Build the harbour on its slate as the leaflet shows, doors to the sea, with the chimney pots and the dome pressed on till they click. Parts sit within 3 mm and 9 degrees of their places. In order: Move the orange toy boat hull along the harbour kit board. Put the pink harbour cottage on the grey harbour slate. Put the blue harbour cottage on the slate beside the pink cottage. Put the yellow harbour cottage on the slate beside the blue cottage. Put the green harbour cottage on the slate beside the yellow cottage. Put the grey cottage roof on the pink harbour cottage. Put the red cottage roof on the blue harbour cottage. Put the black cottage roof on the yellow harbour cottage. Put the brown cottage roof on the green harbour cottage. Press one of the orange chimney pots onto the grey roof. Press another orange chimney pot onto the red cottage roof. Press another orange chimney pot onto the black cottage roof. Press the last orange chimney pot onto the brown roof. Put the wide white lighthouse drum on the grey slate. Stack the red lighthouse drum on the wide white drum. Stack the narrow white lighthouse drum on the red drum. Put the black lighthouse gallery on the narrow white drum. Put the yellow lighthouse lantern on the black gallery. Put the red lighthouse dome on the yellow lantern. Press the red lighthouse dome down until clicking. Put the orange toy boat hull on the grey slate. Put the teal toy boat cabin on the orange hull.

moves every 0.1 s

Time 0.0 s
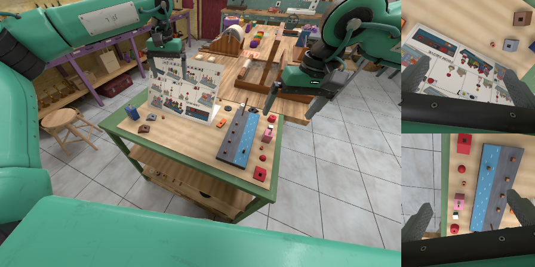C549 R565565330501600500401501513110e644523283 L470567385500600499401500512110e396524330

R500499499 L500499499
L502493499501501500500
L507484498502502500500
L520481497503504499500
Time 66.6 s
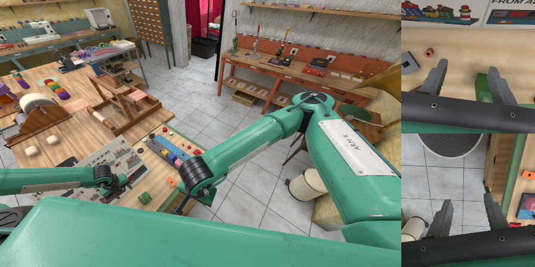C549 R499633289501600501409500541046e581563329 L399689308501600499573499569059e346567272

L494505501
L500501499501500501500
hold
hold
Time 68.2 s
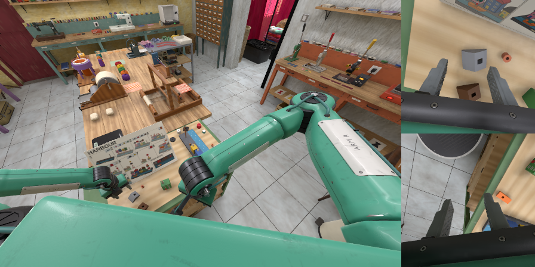C549 R499633288501600500409500541046e584563326 L398690308500600500573500569059e347567276

B506491580
B506491580
B506490581
B505490579
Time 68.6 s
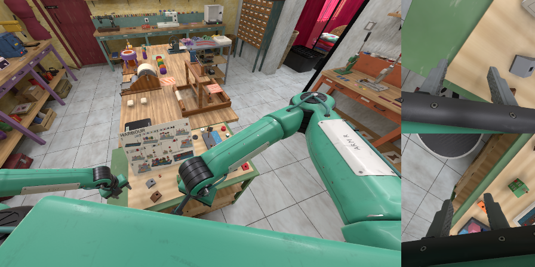C549 R499633288501600500409500541046e584563326 L398690308500600500573499569059e347567276

B505491578
B505492575
B505492570
B505492564
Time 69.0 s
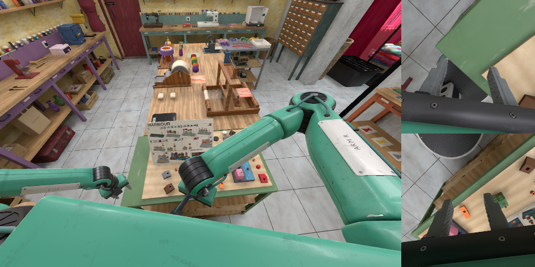C549 R499633288501600501409500541046e584563327 L398690308500600501573499569059e347567275

B505493558
B504494552
B503495544
B502496535
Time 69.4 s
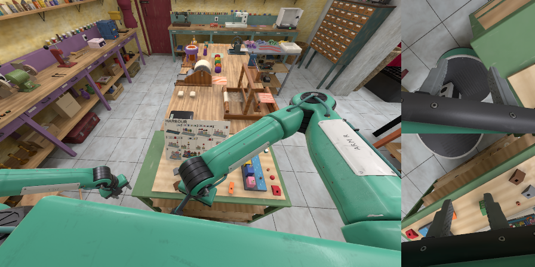C549 R499633288501600500409500541046e582563328 L398690308500600501573499569059e346567274

B501497526
B501498516
B501499507
hold
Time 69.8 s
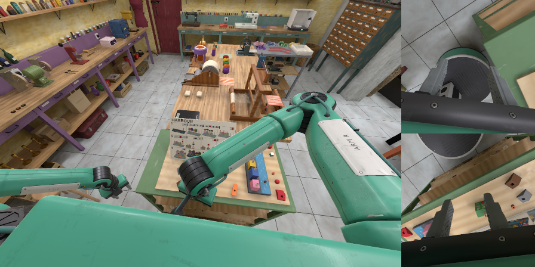C549 R499633289501600501409500541046e581563329 L398690308500600501573499569059e346567272

hold
hold
hold
R502491501500503500500
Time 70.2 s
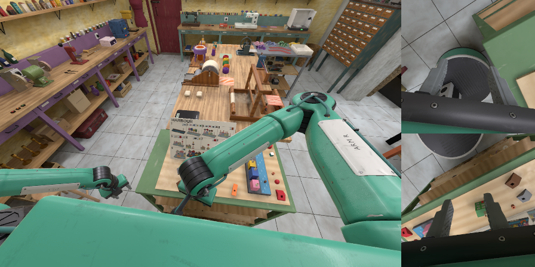C549 R499633288501600500409500542046e581563329 L398690308500600500573499569059e346567272

R504484507500507500500
R508484518500512500500
R512489529500516500500
R515493536500518500500
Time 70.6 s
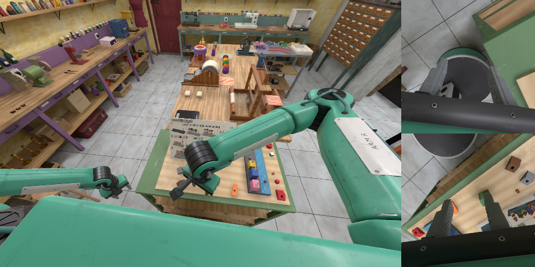C549 R503627299501600500419501559046e589559328 L398690308500600500573500569059e346567272

R515497537500518500500
R514500536501517500500 L501499499
R513502536501517500503
R513507535500518500500
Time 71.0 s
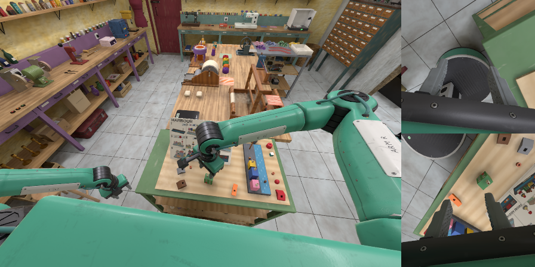C549 R509627315501600500438501578049e599559325 L398690308500600500573500569059e346567272

R513514533500518500500
R512522529501518500500
R510528524501518500500
R508533519501518501500
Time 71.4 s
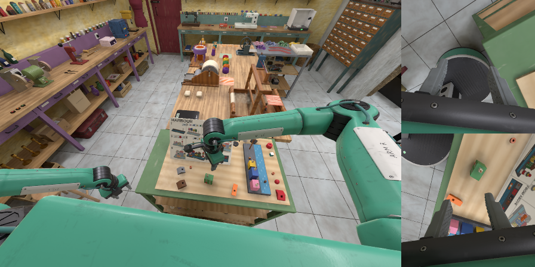C549 R513638328501600500462501592049e604564322 L398690308500600500573500569059e346567272

R506535514501517501503
R505536510500517500500
R504538508500518500500e497522497
R503539507501518500500
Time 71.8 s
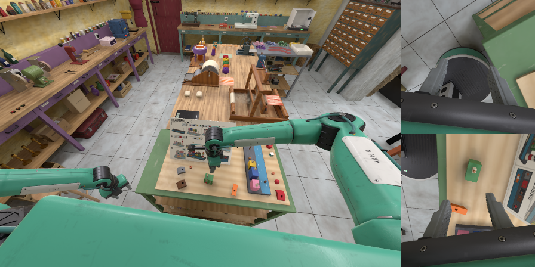C549 R515655333500600499488501599052e605575321 L398690308500600500573500569059e346567272

R503539505501518500500
R502539503500518500500
R501538502500517501500
R501536500501516501500
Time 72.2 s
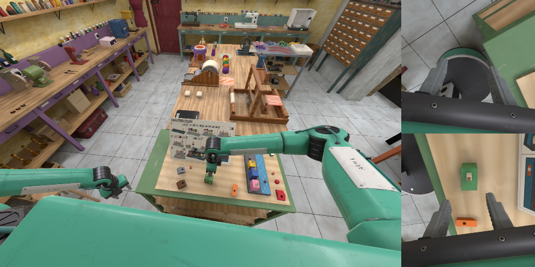C549 R516673334500600499514501599052e603586318 L398690308500600500573500569059e346567272

R501531500501514500500
R501523500501510500500
R501516499500506500500
R501509499
